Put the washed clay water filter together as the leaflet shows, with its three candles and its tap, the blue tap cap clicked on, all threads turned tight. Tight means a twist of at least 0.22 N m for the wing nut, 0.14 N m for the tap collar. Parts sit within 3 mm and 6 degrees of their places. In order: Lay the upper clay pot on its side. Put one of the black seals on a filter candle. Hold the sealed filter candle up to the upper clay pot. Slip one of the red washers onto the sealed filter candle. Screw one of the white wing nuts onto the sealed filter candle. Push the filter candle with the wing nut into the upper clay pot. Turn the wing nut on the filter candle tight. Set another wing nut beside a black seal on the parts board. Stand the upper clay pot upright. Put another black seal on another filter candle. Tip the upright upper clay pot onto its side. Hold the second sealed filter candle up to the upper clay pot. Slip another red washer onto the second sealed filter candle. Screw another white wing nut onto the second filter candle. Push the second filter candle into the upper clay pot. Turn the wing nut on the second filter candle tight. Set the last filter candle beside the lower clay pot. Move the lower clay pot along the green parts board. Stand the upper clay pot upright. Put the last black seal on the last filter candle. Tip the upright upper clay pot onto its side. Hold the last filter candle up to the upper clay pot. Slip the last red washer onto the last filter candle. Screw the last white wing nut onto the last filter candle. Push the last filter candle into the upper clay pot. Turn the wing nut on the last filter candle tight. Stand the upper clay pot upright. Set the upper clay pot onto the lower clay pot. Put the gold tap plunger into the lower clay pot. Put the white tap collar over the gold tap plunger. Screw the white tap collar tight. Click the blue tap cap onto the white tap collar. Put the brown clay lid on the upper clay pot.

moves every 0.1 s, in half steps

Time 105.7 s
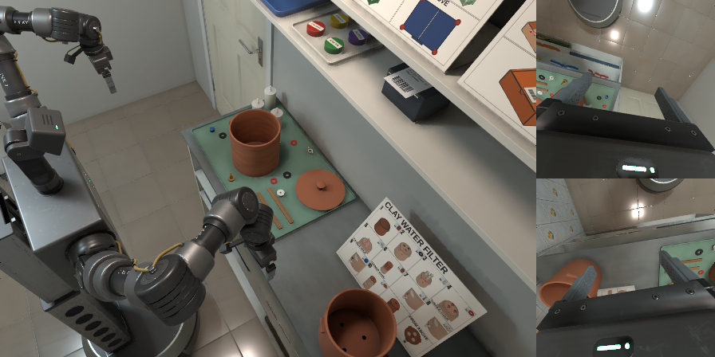C555 R495757361500600500445500583110e457677311 L361731516500600500445500583110e297662502

hold
R500496500 L500496500
R500484500e500486500 L500484500e500484500
R500470500e500468500 L500470500e500468500
R500456500e500456500 L500456500e500456500
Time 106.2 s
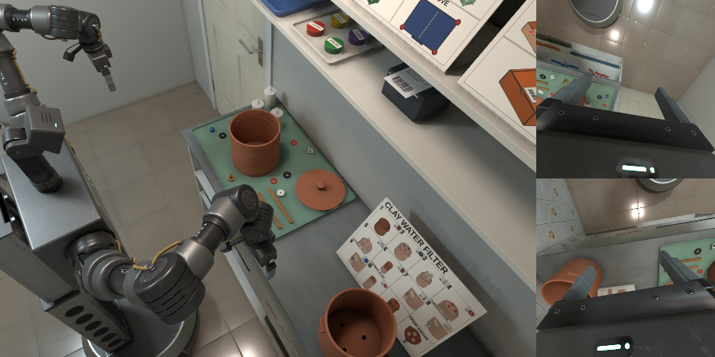C555 R495754361500600500445500583110e457674311 L361728516500600500445500583110e297659502

R499446498e497450502 L497446500e501450494
R500444500e496450501 L499444498e501450494
R500446500e497450502 L500448500e502452496
R500454500e500456500 L500454500e502456499
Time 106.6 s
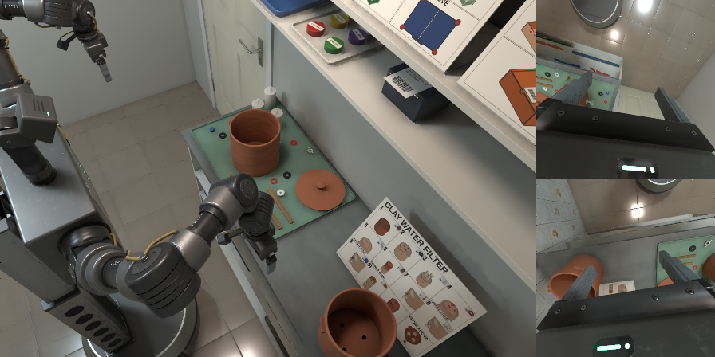C555 R495743361500600500444500583110e456664312 L361717516500600500445500583110e297650501

R500458500e500456500 L500456500e500456500
R500460500e502458499 L500460500e500458503
R500458500e502458499 L500460500e500458503
R498458501e502458499 L500458500e501456502
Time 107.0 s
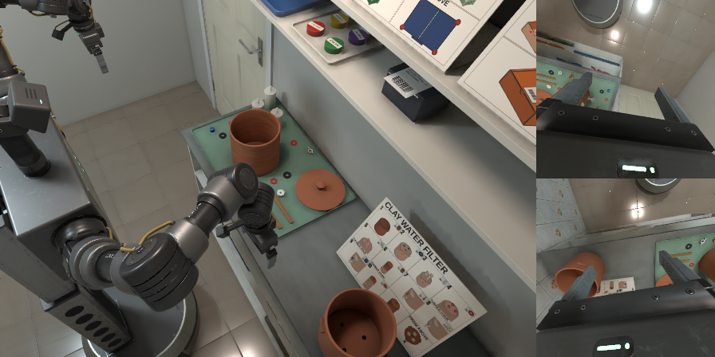C555 R495735361500600500445500583110e456655312 L361709516500600500445500583110e297641501

R500456500e500456500 L500456500e500456500
R499462498e502458499 L500462500e498458504
R499474498e505468496 L500474500e499468508
hold
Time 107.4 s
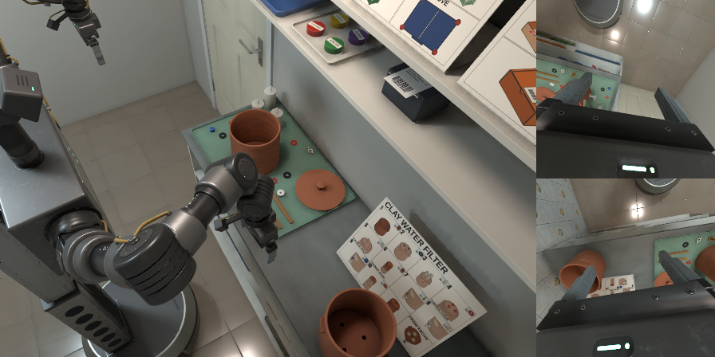C555 R495727361500600500445500583110e457647311 L361701516500600500445500583110e297633502

hold
hold
hold
R500498500
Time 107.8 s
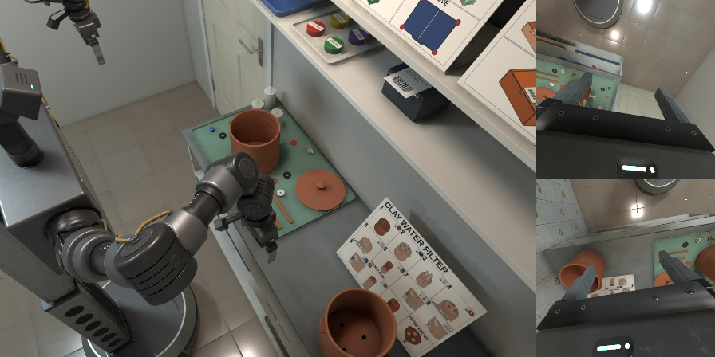C555 R495727361500600500445500583110e457647311 L361701516500600500445500583110e297632502

hold
B500500497
B500500491
B500500482
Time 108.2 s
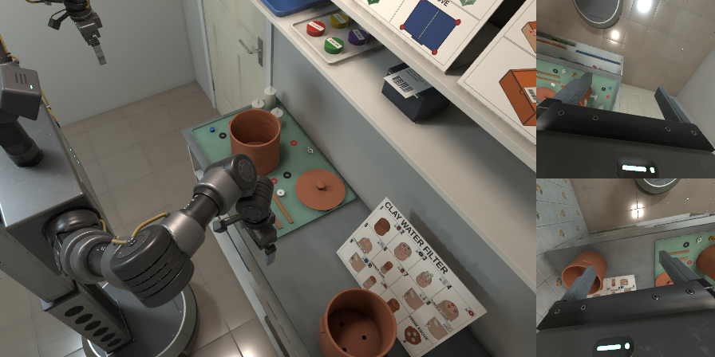C555 R494727359500600500446500584110e456647310 L363701516500600500446500584110e298632502

B500500474
B500500466
R499500496 L502498496 B500500458
B500500451
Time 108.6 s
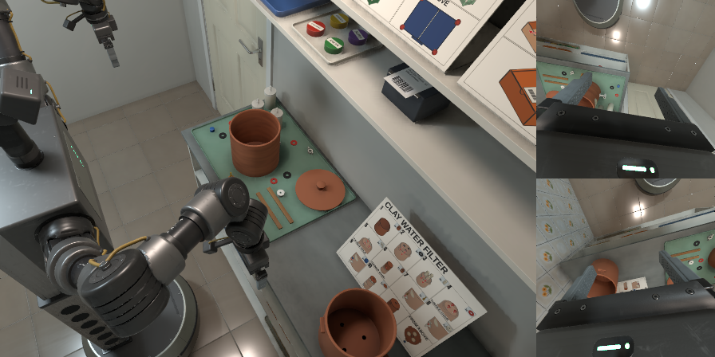C555 R490727342500600500456500590110e448647300 L377701513500600500456500590110e309632506

B500500445
L500500500 B500500439
R500500497 B500500434
L502500499 B500500428
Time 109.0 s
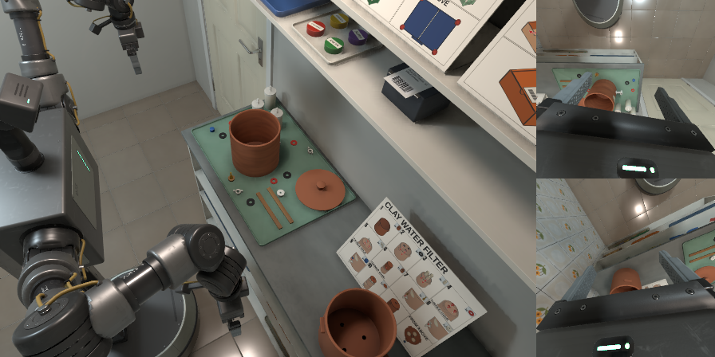C555 R478727315500600500473500596110e429647282 L399701505500600500473500596110e331632511

B500500424
B500500421
B500500418
B500500417
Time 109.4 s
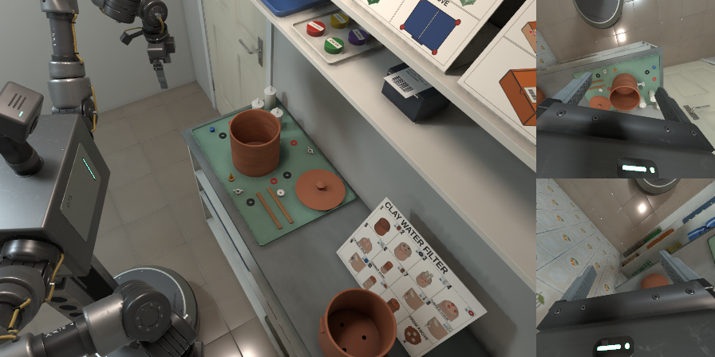C555 R457727286500600500497500600110e402647265 L425701488500600500497500600110e360632511

B500500416
B500500415
B500500418
B500500419
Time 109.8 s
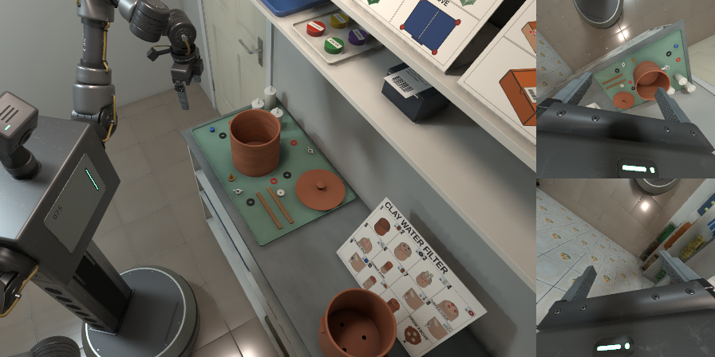C555 R427727261500600500522500598110e369647255 L447701465500600500522500598110e389632503

R498498501 B500500421
B500500424
B500500430
B500500434
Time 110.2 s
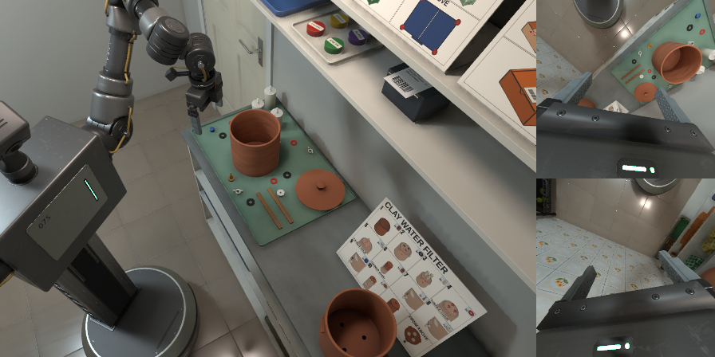C555 R400727248500600500540500591110e338647253 L460701444500600500541500591110e413632490

B500500441
R501500502 B500500447
B500500454
L500500503 B500500460
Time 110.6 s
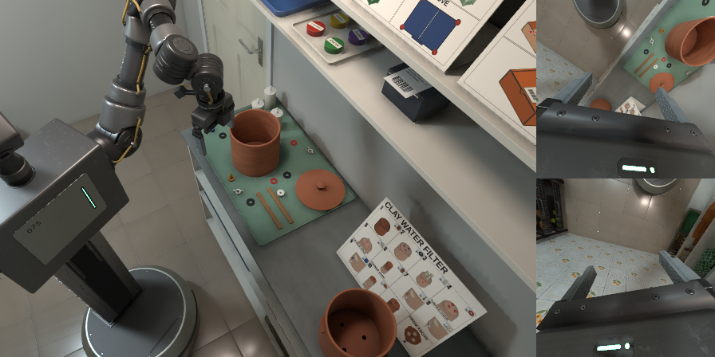C555 R374727240500600500556500583110e315647256 L467701423500600500556500583110e429632478

R501498502 B500500468
B500500476
R503498500 B500500485
R504500502 L501500504
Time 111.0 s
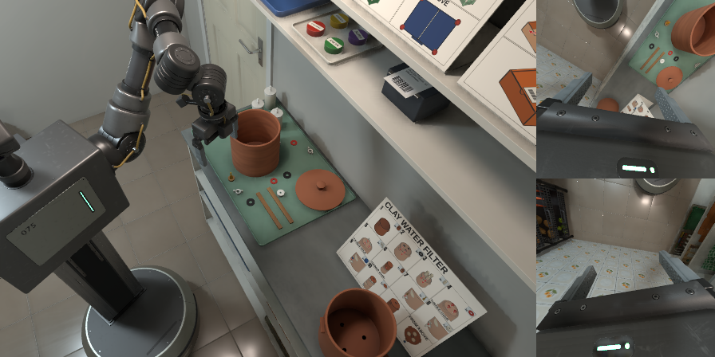C555 R364727238500600500561500579110e306647259 L469701415500600500561500579110e435632471

R504500502 B502500502
B505500512
B510500522
B514500532
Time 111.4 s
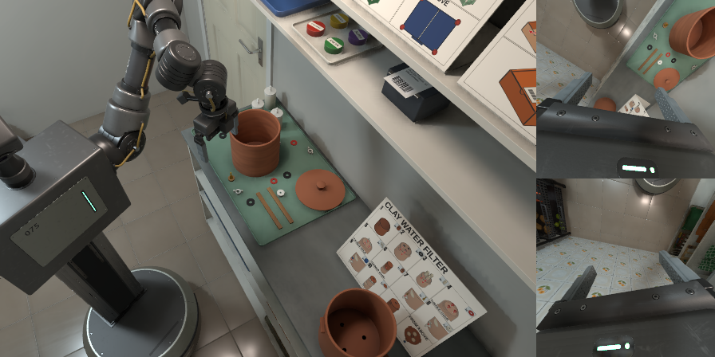C555 R373727238500600500558500582110e311647256 L470701419500600500558500582110e434632473

R506502498 B518501541
L506502501 B522501550
R506500501 B526501556
B529502562
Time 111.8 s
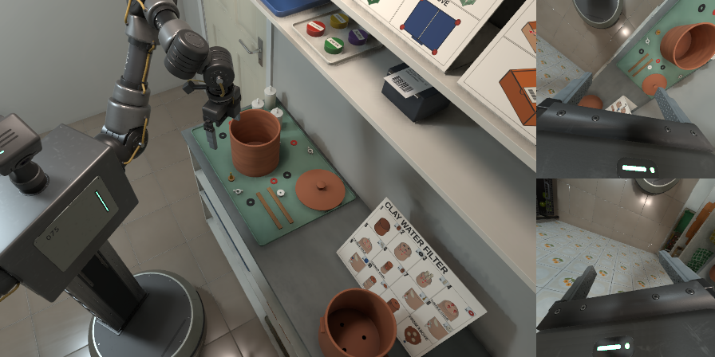C555 R400727238500600500547500589110e339647248 L472701430500600500547500588110e429632480

B531502568
R502500503 L501500502 B534502573
B535502576
L500500503 B537503582
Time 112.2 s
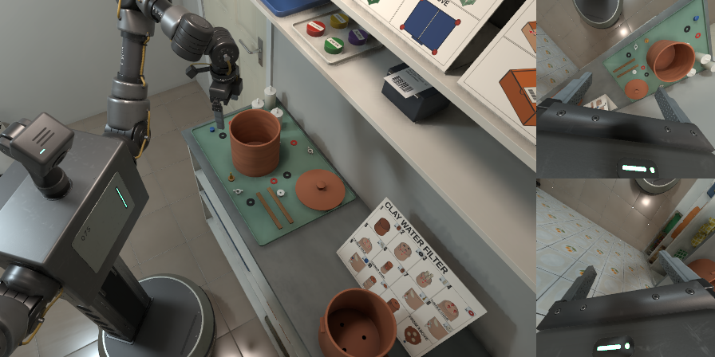C555 R450727248500600500523500597110e382647243 L472701452500600500523500597110e420632488

B537503582
R502498503 B537503579
B537503578
B536503577
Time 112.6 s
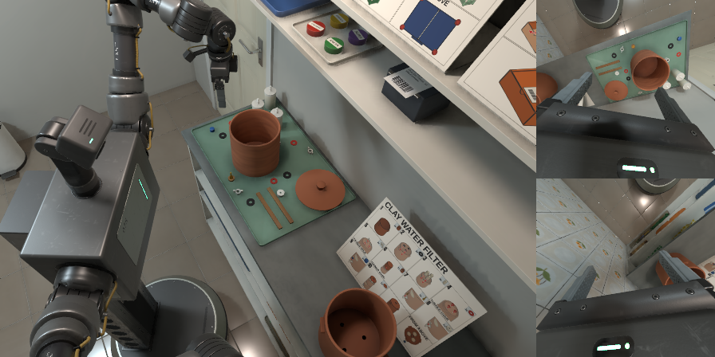C555 R496727270500600500499500600110e431646248 L468701474500600500499500600110e408632496

B534503575
B531502568
R496498501 B530502563
B527502558
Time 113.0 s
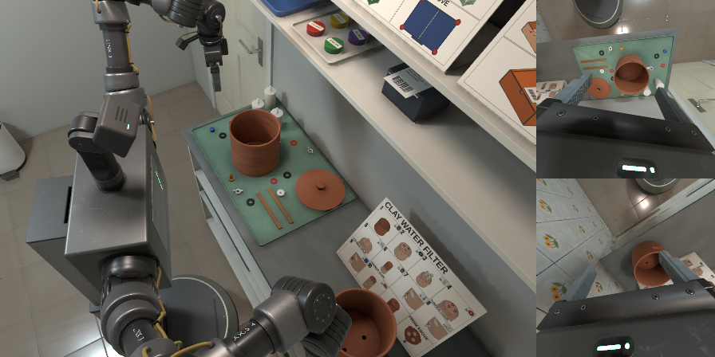C555 R529727296500600500479500598110e471646262 L459701490500600500479500598110e396632499

B523502551
B519501540
R495498496 L498498497 B516501533
B511501524
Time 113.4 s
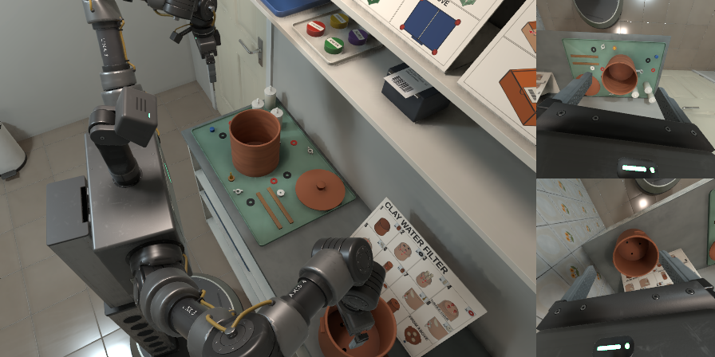C555 R545727315500600500467500594110e494646275 L454701498500600500467500595110e389632500

R496500495 B506501515
R496500495 L499498496
L498498497
hold
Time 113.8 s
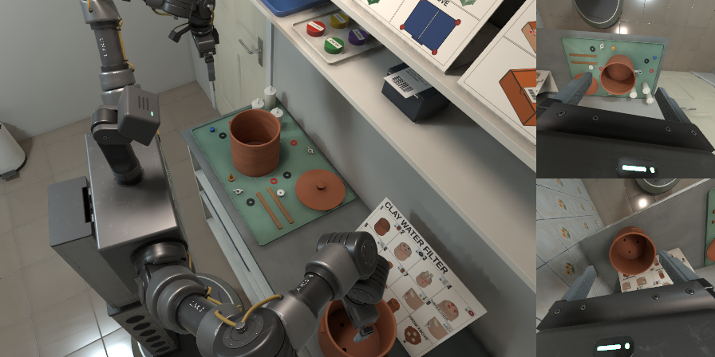C555 R546727316500600500466500594110e498647277 L453701499500600500466500594110e388632500

hold
hold
B500500500
R500500500
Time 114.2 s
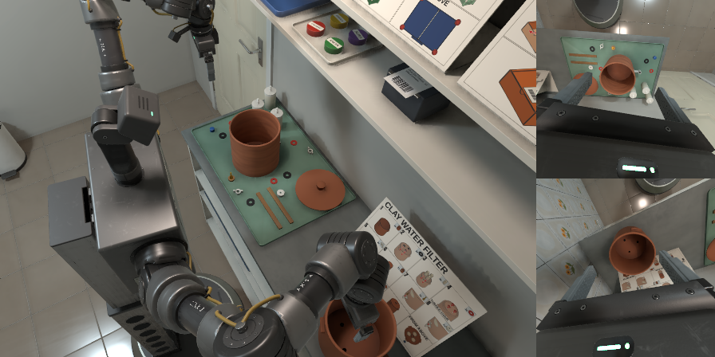C555 R546727316500600500466500594110e498647277 L453701499500600500466500594110e387632500

R498498494
R497498487502498499500
R499498478503496498500
R497498470503494498500
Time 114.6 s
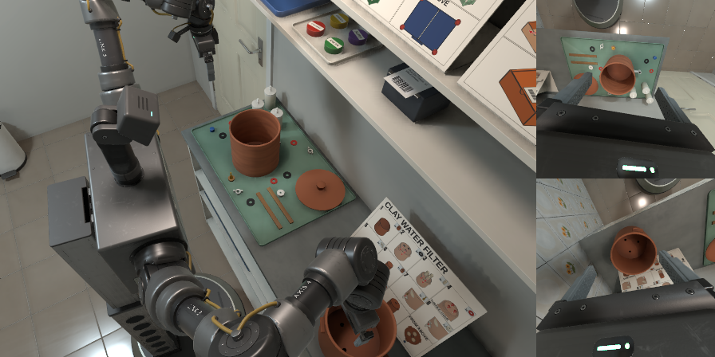C555 R546727313501600502464499593110e496647275 L453701499500600500466500594110e387632500

R496498462505494496500e474504472
R493500458505492496500e467504467
R491500452506490495500e465510461
R488504449508488494500e462518454
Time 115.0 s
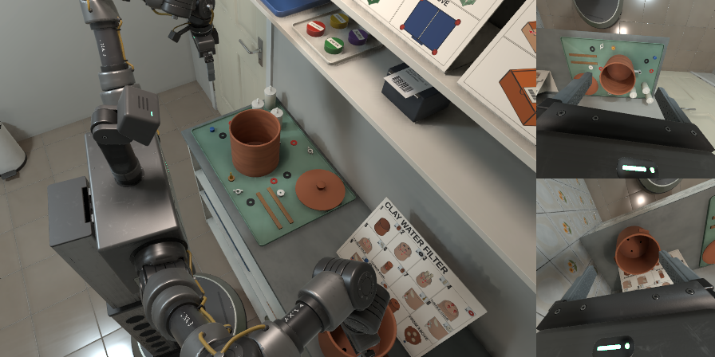C555 R545727304503600506458496591110e490649268 L453701499500600500466500594110e387632500

R487508447508486494500e459522450
R483514445511484494500e457528447
R481520446511482494500e456536446
R479528450512478493500e457544445
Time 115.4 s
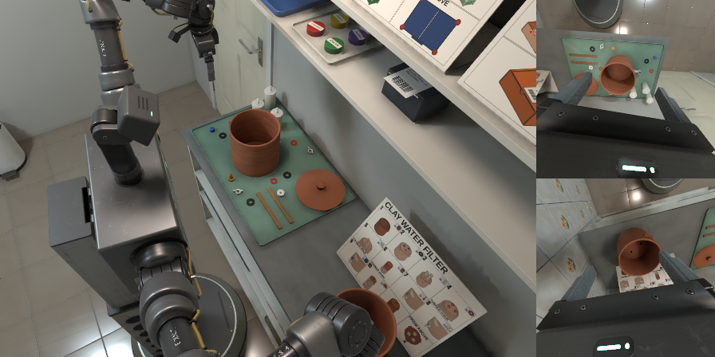C555 R542730294507599514448491585110e482655257 L453701499500600500466500594110e387632500

R477536457514474492500e460552445
R478542464515472491500e461560446
R479550476515468491500e468568449
R480556487517464489500e473574452
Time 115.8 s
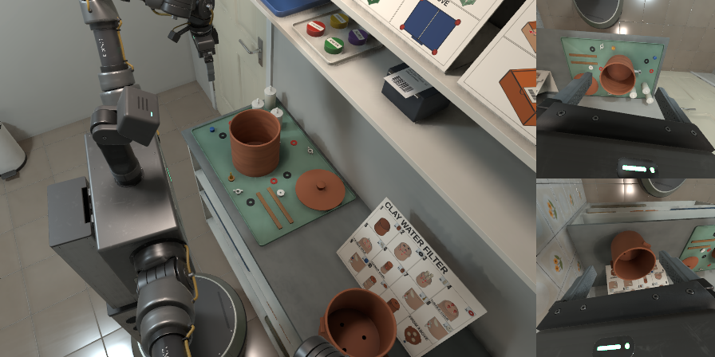C555 R537739287509596527430486570110e474667246 L453701499500600500466500594110e387632500

R481560502519460488500e481580456
R485562517519456485500e489584463
R489566531519450483500e500590470
R491564547518448481500e511590479
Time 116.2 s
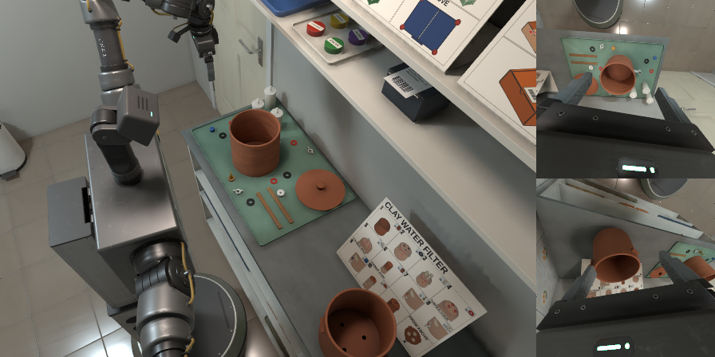C555 R534752291507590543410487542110e471684238 L453701499500600500466500594110e387632500

R494562560520444480500e522590486
R498554572517440477500e534584494
R499548581518438474500e542582503
R501542593515434471500e553572510
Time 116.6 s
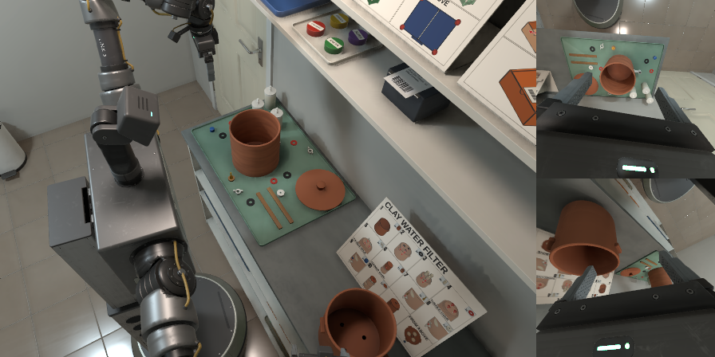C555 R534763306500583556400500500110e477701236 L453701499500600500466500594110e387632500

R500534598516432468500
R496528599513432467500e565550526 Le499500498
R496518599513430465500e567542532
R497510598511428461500e576526537
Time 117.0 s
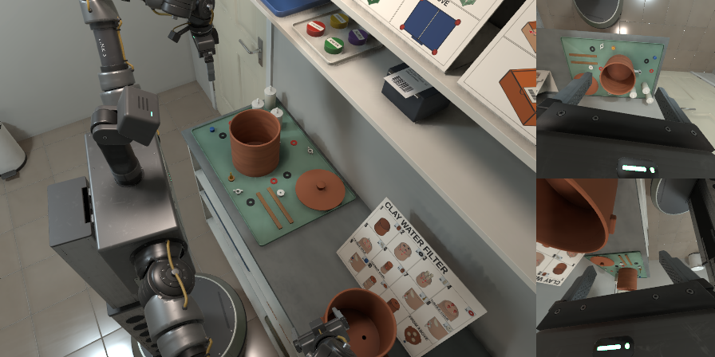C555 R533768326491578562414525455110e490712241 L453701499500600500466500594110e387632500

R495506595508428461500e574512544
R495500585506432462500e573500545
R493498576504434462500e568488546
R492496565502436463500e561476546
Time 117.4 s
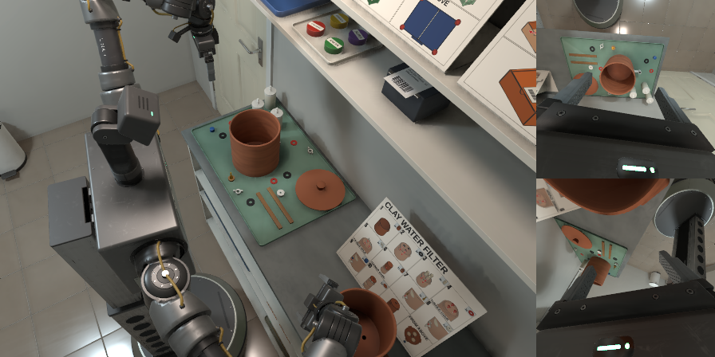C555 R532768341483579559448544427110e505713251 L453701499500600500466500594110e387632500

R493494556499438463500e556466550
R493494546498440464500e551464549
R495492536496442465500e544454544
R498492527494448469500e537454542
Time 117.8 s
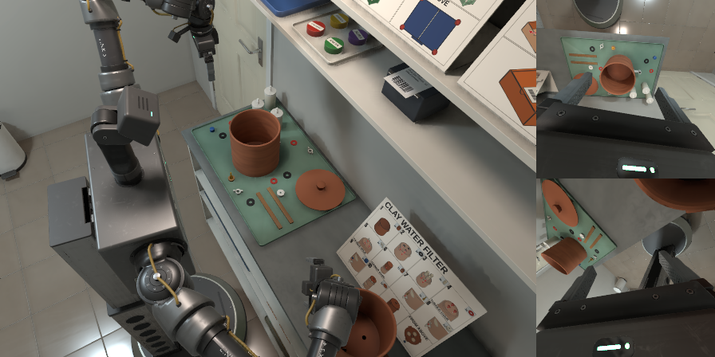C555 R530767351480585549501550413110e515705260 L453701499500600500466500594110e387632500

R500490520494452472500e530448540
R501492514492456473500e525448536
R502492509492460476500e520450535
R504490505491464479500e516456531
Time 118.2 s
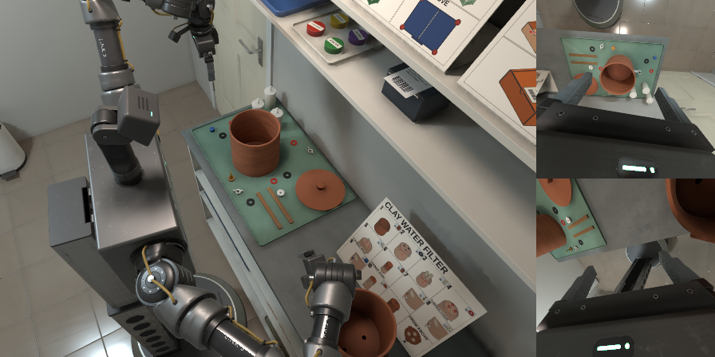C555 R530765354483591539535542417110e520695268 L453701499500600500466500594110e387632500

R506490501493468480500e510456525
R506492498492472483500e507460522
R506494495492476486500e506466521
R505494496493480488500e503472518
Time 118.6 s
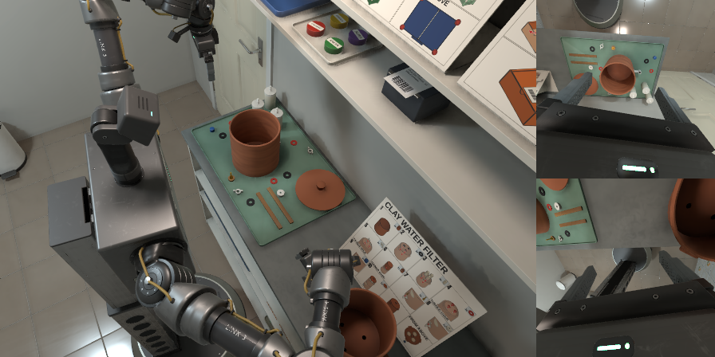C555 R532764353487594531555533423110e522687273 L453701499500600500466500594110e387632500

R505494496495486491500
R503496498496490495500
hold
R500498500499498498500
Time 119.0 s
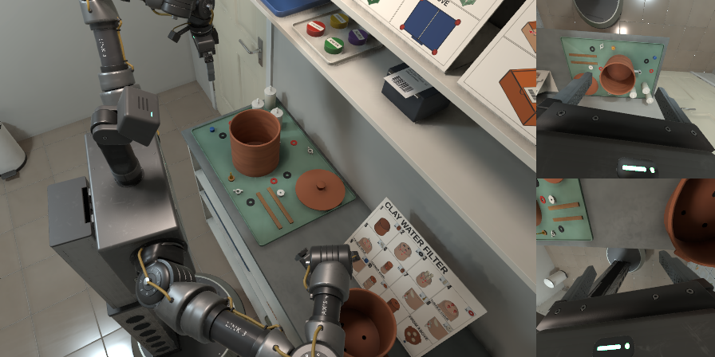C555 R532763353488595528561529426110e522685275 L453701499500600500466500594110e387632500

hold
hold
R500500500
R500500500500500500460 L500500500500500500460
R531506488490506497460e507484520 L498506507499514498460
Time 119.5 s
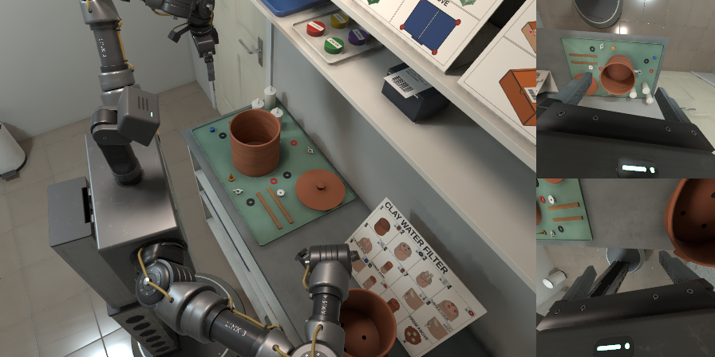C555 R532763353489595528561529426106e522684275 L453701499500600500466500594106e387632500

R579512475472516494460 L496516518500536497460
R610520469460522490460 L492534539500558490460
R612530469457524487460 L492554562499576478466
R581536478469518489465 L489574577502580466500
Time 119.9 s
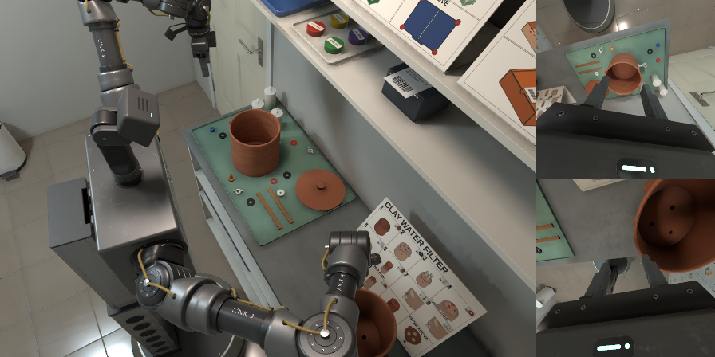C555 R548766348495599511554512416055e528680289 L452705503505600499494501600055e382639507

R537538489482508493500 L482588582508576458500e398624581
R506534495 L478594570515566458500e402640573
R496524495 L480590556519556465500e416628552
R499514496 L486584544520546474500e437606533
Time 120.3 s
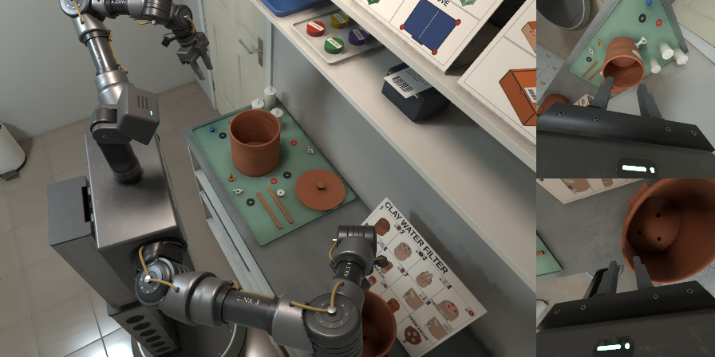C555 R555773347499600500549500413028e531683294 L448725520533594497546487588043e363665522

R503508498 L491576537519540483500e453586521
L492576536520538487500e468572514
L490580536521540491500
L488590537525548496500
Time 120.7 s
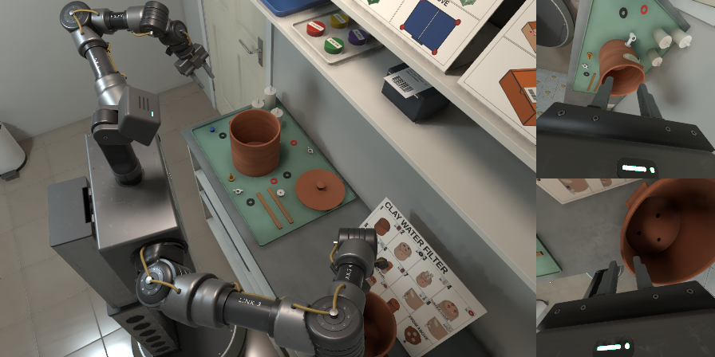C555 R556774346499600500549501413028e532683294 L446741528542591498567471569043e355681525

L488602537527558499500
L494612538529568505500
L500618536531574511500
L506620534531580517500
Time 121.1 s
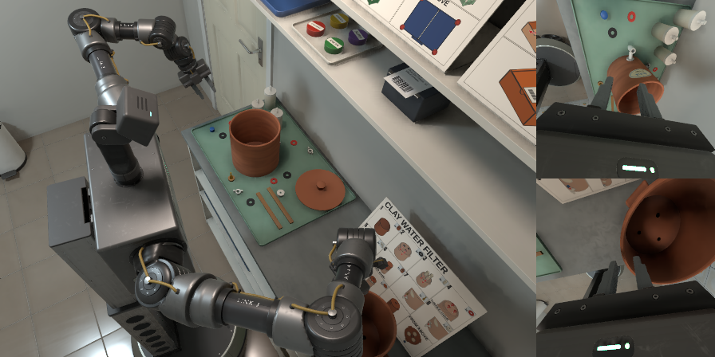C555 R555774346500600500549500413028e532683294 L445763535538592497590464526043e358688529

L509620531529584521500
L512618526525586526500
L519614521523588530500
L522598516518578529500
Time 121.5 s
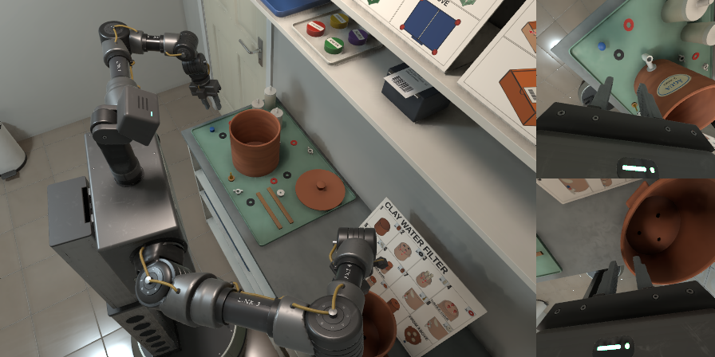C555 R555774346500600500549500413028e532683294 L447787540520598496591480464043e375708538

L520576510513558523500e585596515
L516564508510546520500e575556508
L515564506509538518500e569538505
L512566503507530515500e560532502
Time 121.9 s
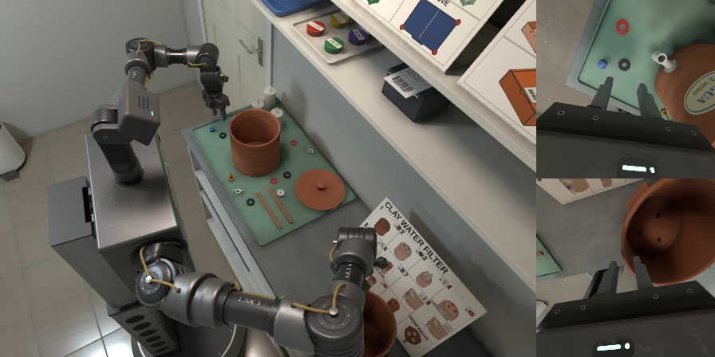C555 R556774346500600500549500413028e532683294 L451802542504600498574496433043e390722541

L507560502505518509500e538518501
L502544503e516506501
L500528500
L499516498
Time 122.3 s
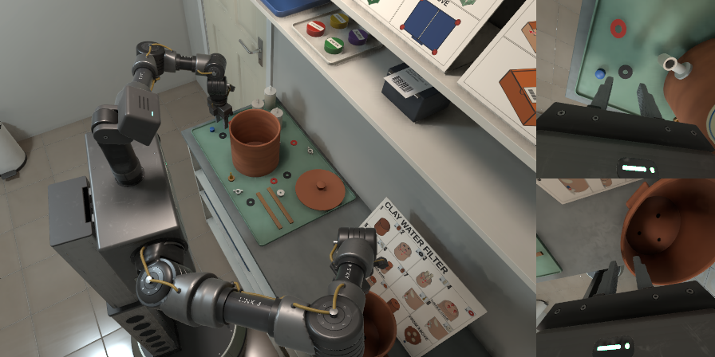C555 R556774346500600500549500413028e532683294 L452812543500600500569500427043e395725541

hold
hold
hold
L500500500
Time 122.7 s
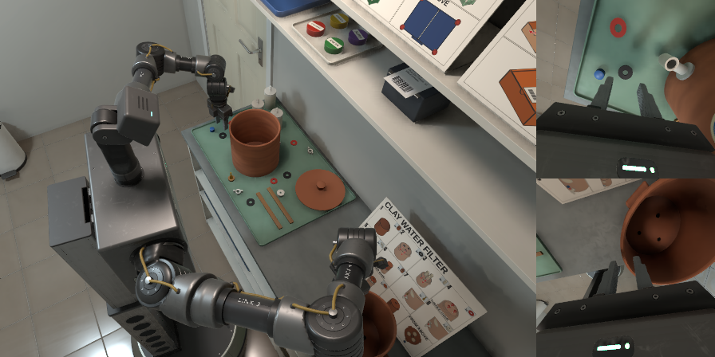C555 R556774346500600500549500413028e532683294 L452812543500600500569500427043e395725541

hold
hold
R500512503 L499526498
R498526507 L498552497
